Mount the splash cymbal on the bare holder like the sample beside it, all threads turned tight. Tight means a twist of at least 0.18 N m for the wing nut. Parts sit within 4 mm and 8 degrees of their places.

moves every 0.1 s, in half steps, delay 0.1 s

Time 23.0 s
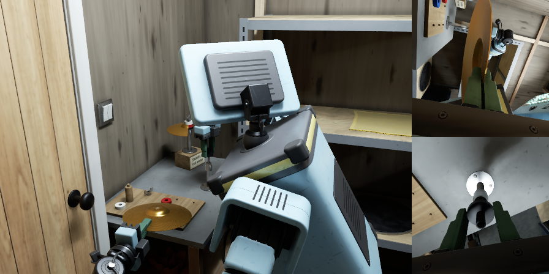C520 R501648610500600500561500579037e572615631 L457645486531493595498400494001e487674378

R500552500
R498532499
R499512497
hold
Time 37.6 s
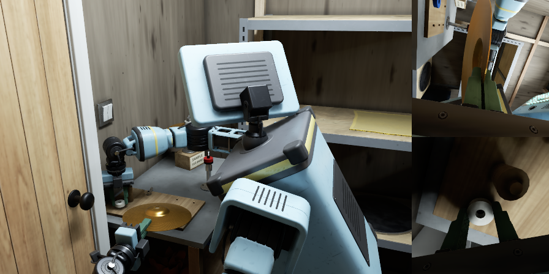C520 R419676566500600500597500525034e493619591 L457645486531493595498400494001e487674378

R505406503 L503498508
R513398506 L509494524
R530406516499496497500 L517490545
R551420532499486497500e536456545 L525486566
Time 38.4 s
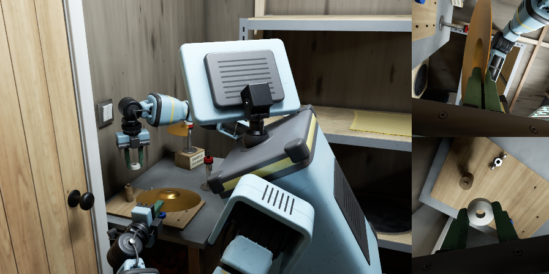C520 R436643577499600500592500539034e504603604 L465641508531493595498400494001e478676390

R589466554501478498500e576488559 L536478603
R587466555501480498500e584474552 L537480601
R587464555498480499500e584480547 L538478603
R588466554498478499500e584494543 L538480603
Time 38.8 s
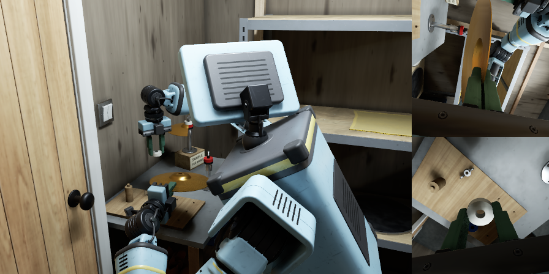C520 R455635589500600501585500553034e521600617 L473637530531493595498400494001e467676407

R588466554499478497500e583494536 L536480603
R588468554499478497500e583492530 L536482603
R588468554498478499500e585496526 L536482604
R589474556501478498500 L537488605
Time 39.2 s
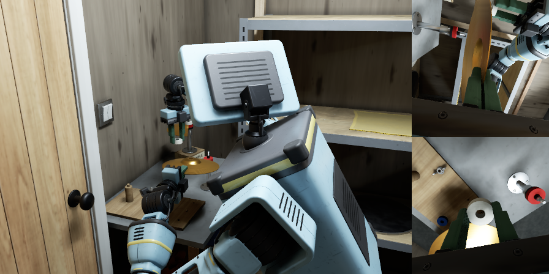C520 R474628600500600500575500567034e540598625 L481633553531493595498400493001e462674430

R585482555501480498500 L537496605
R579490549500482500500 L536506604
R564496538500486500500 L533516601
R545500527501490498500 L533522596
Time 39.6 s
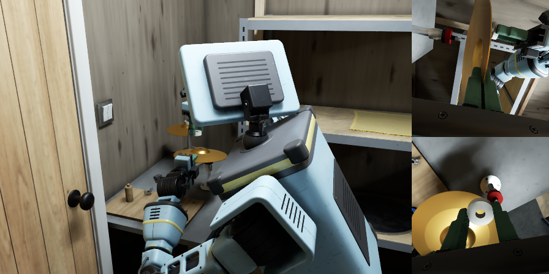C520 R491625612499600500564500577034e557602629 L489633575531493595498400493001e466673452

R524500515499494497500 L529524586
R508500506 L523526570
R502500501500500500500 L517526554
L512522536
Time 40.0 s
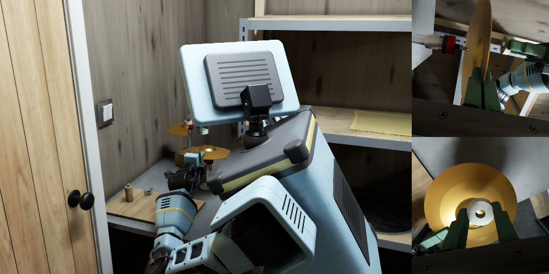C520 R496625615500600500561500579034e563604630 L495639592531493595498400493001e472670467

L506512520
hold
L499500502
hold
hold
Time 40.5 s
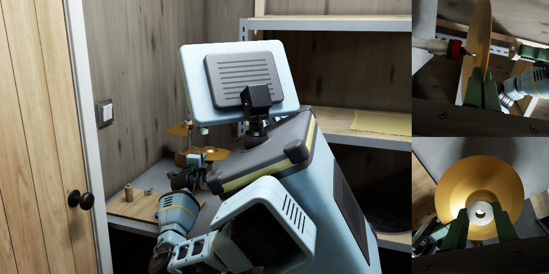C520 R496625614500600500561500579034e563604630 L496641596531493595498400494001e474669471

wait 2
L503496497
hold
L503498499
hold
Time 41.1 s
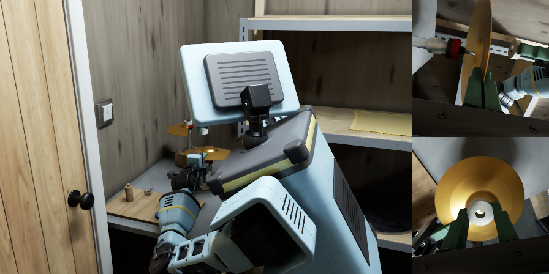C520 R496625614500600500561500579034e563604630 L496641596531493595498400494001e474670471

hold
L499506502
L497512503
L494516504
L497516503
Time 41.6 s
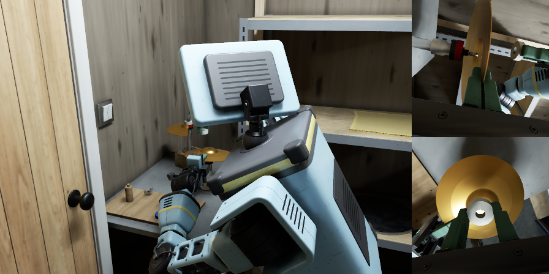C520 R496625614500600500561500579034e563604630 L496643596531493595498400493001e474670471

L499518502
L500516500
L500516500
L500512500
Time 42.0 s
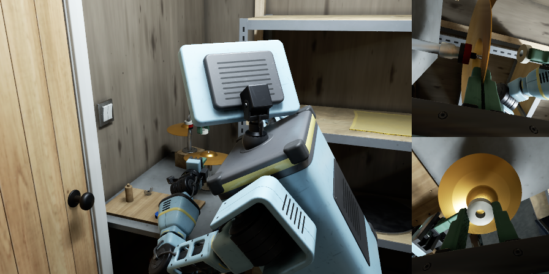C520 R496625614500600500561500579034e563604630 L495647597531493595498400493001e474670470

L500508500
hold
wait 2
L501498498
L500498496
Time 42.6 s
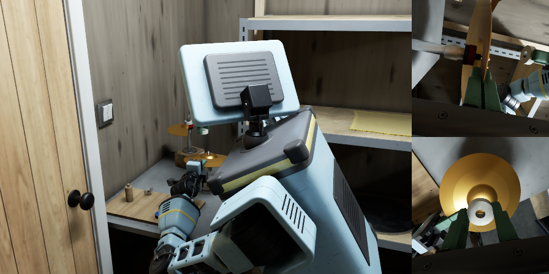C520 R496625614500600500561500579034e563604630 L495648597530493595498400494001e474671470

L499502497
L500504500
L500504500
L500504500
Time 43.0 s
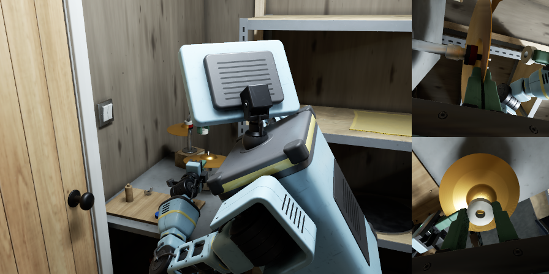C520 R496625614500600500561500579034e563604630 L495649596530493595498400494001e474671470

L500504500
L502504501
L503504499
L501506498
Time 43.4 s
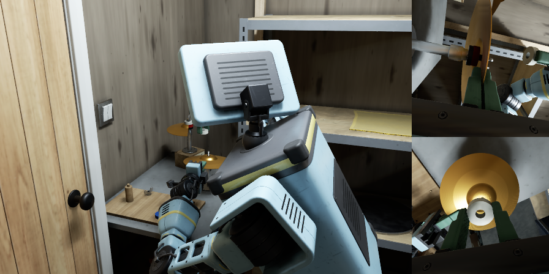C520 R496625614500600500561500579034e563604630 L495650597530493595498400494001e474671470

L501506498
L500504500
L500502500
hold
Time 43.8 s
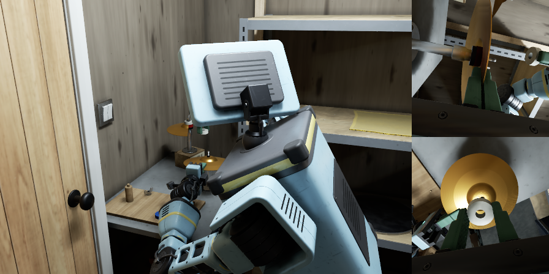C520 R496625614500600500561500579034e563604630 L495652597530493595498400494001e475672469

hold
L501500498500500500539
hold
hold
L500500500
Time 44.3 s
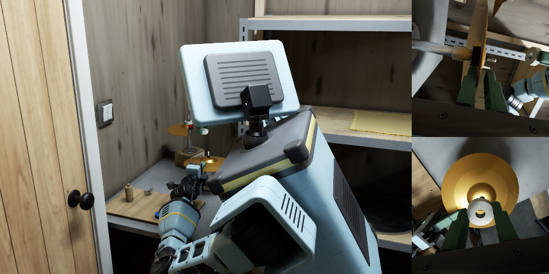C520 R496625614500600500561500579034e563604630 L495652596530493595498400494020e475672469

hold
hold
R500502500 L501500498
R503508497 L495502482
R507516494 L488504464
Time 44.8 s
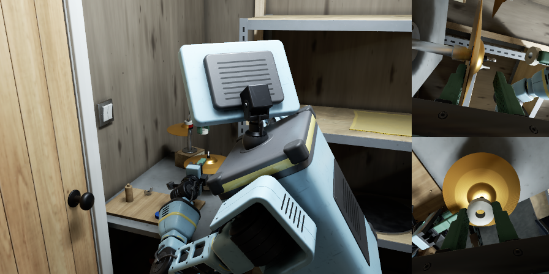C520 R496625614500600500561500579034e563604630 L495652596530493595498400494040e475672469

R510526492 L479506440
R512532488 L473506419
R515540487 L466504407
R515542487 L460498405501498498500
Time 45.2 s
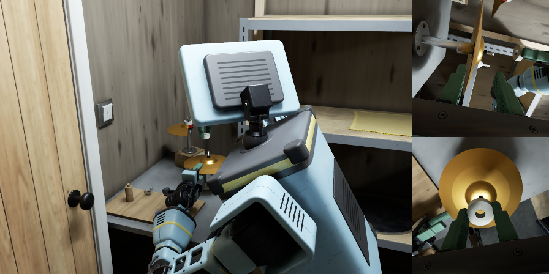C520 R498630613500600500561500579034e566607631 L491653584530493595498400494040e470675457

R510540492 L454492404
R504536495 L451488405502498501500
R501528498 L449486406502496501500
R500522500 L449486406500496500500
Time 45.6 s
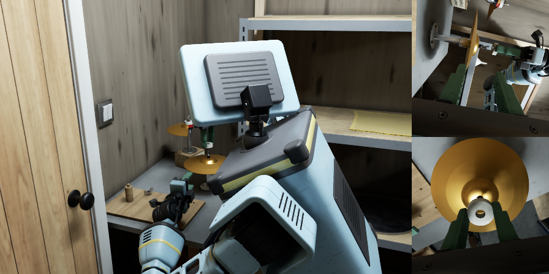C520 R500638611500600500561500579034e570610631 L482652564529493596498400493040e465677437

R502518501 L449484406500496500500
R500518500 L449486406500496500500
R500518500 L450486409500496500500
R500516500 L450486409
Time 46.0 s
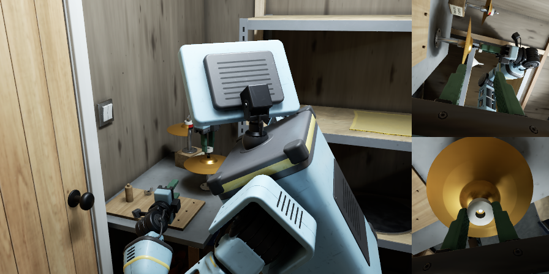C520 R501643611500600500561500579034e571612631 L470649543525493597498400493040e464675417

R500514500 L453486417502498501500
R500512500 L459490426502496501500
R500508500 L470492446
L478496466
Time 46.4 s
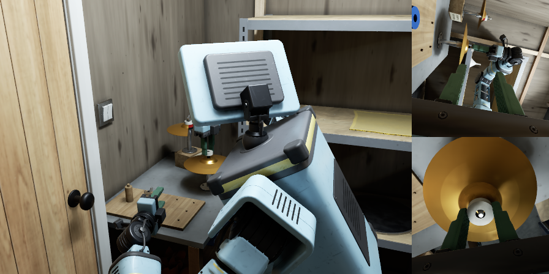C520 R501646611500600500561500579034e572612631 L461646525523493597499400493040e469675402

L490498484
hold
hold
hold
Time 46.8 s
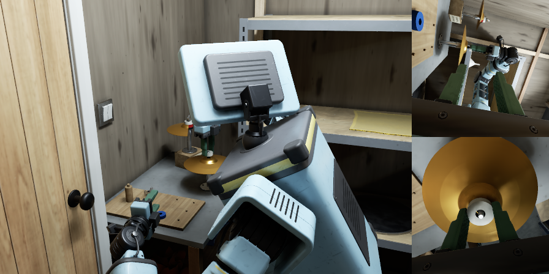C520 R501646611500600500561500579034e572613631 L458645520522493597499400493040e470675398

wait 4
R501500498
R502500496
R503502499
R502504501
R499506502
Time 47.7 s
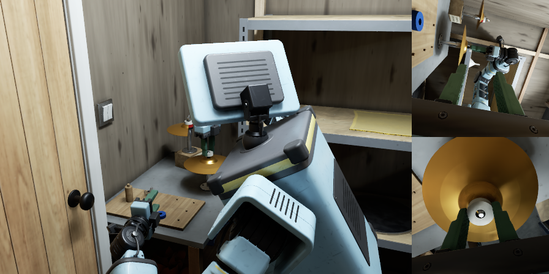C520 R501646610500600500561500579034e572613631 L458645520522493597499400493040e470675398

R497506501
R497506501
R500506500
R500508500
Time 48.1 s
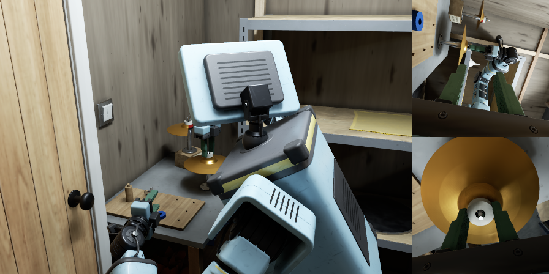C520 R501648610500600500561500579034e572613631 L458645520522493597499400493040e470675398

R500508500
R500508500
R500508500
hold
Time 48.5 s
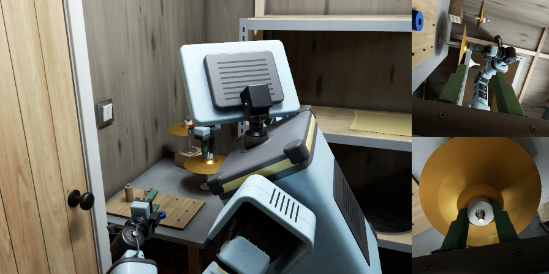C520 R501649610500600500561500579034e572613631 L458645520522493597499400493040e470675398

L497502501
hold
L500500500
R502504501500500500510
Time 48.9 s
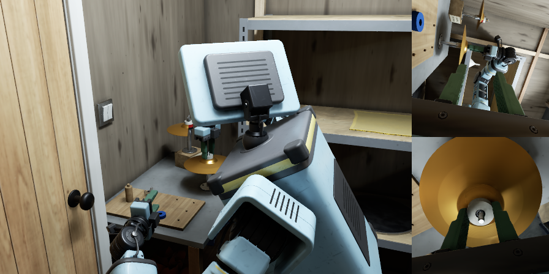C520 R501649610500600500561500579034e573613631 L458645520522493597499400493040e470675399

R502504501500500500506
R500504500
hold
R500496500
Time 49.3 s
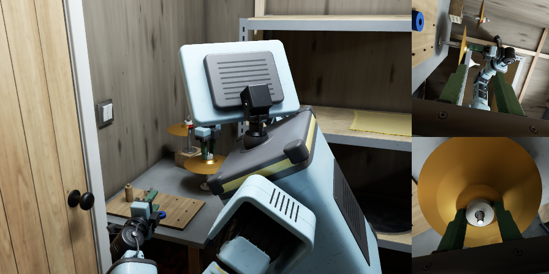C520 R501650611499600500561500579040e573614631 L458645520522493597499400493040e470675398

R500482500
R498464499
R491446496500502500500e481476498
R483440494500508500500
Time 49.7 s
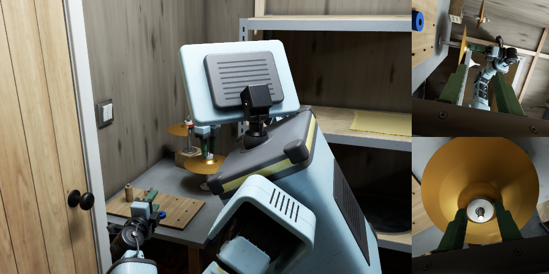C520 R501646610499600500561500579040e572613631 L458645520522493597499400493040e470675398

R469454490500520500500
R458478485501530498500
R448494483500536500500
R444502483500536500500
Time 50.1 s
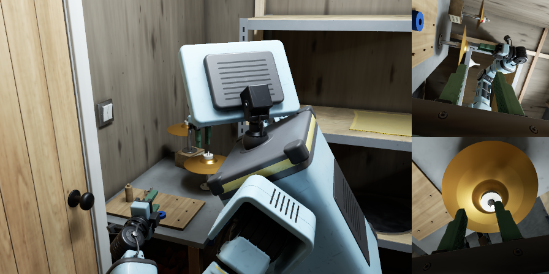C520 R495637608500600500571500570040e564607631 L458645520522493597499400493040e470675398

R444510483500536500500
R444516483502536501500
R448518483501536503500
R452522485499536502500e460490491
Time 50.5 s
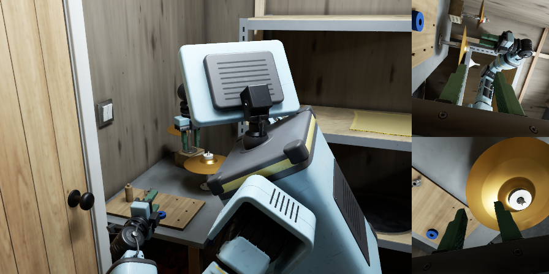C520 R482639605500600500588500548040e552604629 L458645520522493597499400493040e470675398

R453524487499538502500
R452526485502538501500
R450528484502536501500
R450528484499536502500
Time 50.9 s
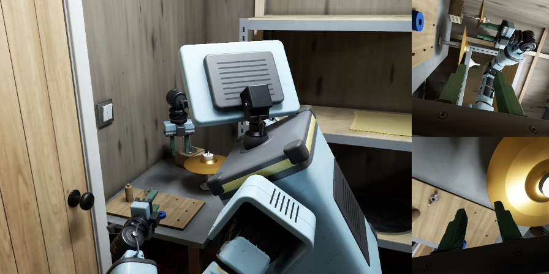C520 R472644601500600500598500522040e543603627 L458645520522493597499400493040e470675398

R451528486499536502500
R452528485500536500500
R452528485502536501500
R454528485501536503500
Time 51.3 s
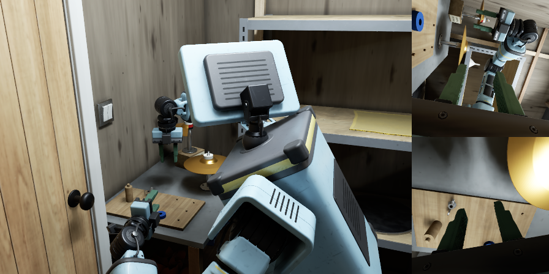C520 R461650598500600500600500495040e533603624 L458645520522493597499400493040e470675398

R456528486501536503500e465498481
R458528487500536500500 Le497494497
R456530486500536500500
R452534485501534503500
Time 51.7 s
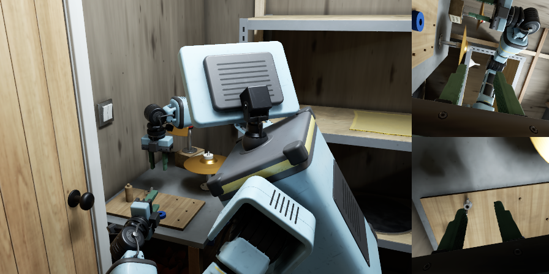C520 R452656595501600500595499468040e525603620 L458645520522493597499400493040e470675398

R458540487501532503500
R463530490499528502500
R476522491500520500500
R485514493500512500500
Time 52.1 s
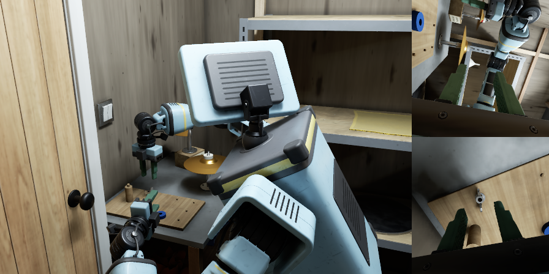C520 R443664592500600500584500446040e516606615 L458645520522493597499400493040e470674398

R493508497500506500500
hold
hold
hold
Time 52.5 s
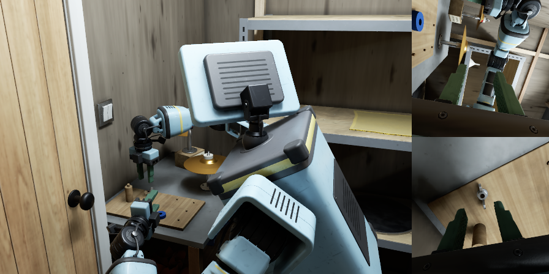C520 R441666591501600500581500441040e514607614 L458645520522493597499400493040e470674398

R504510502499502502500
R506524501499506502500
R506534501
R504536500502504501500
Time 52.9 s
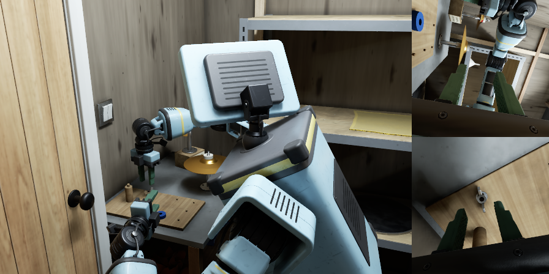C520 R441669591500600499580500439040e515608614 L458645520522493597499400493040e470674398

R502538501
R500536500500500500500
R500532500
R500522500
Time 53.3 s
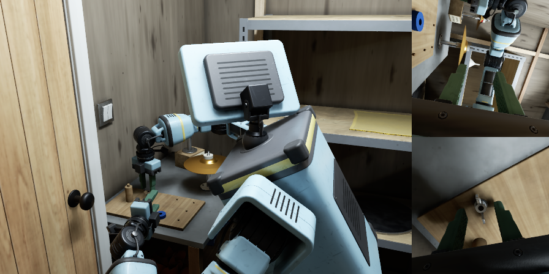C520 R442677591500600500579500438040e515611615 L458645520522493597499400493040e470674398

R500512500
hold
hold
hold
R500498500500500500460
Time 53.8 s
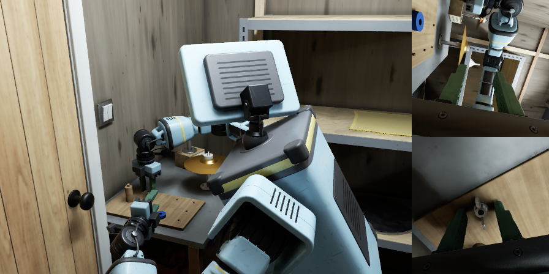C520 R442679591500600500579500439040e515613615 L458645520522493597499400493040e470674398

hold
hold
hold
hold
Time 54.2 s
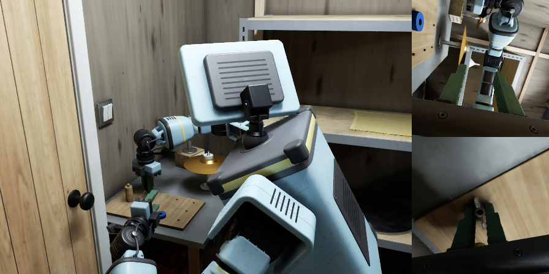C520 R442679591500600500579500439015e515613615 L458645520522493597499400493040e470674398

hold
R500490500
R500472500
R506448501
R515428505500498500500
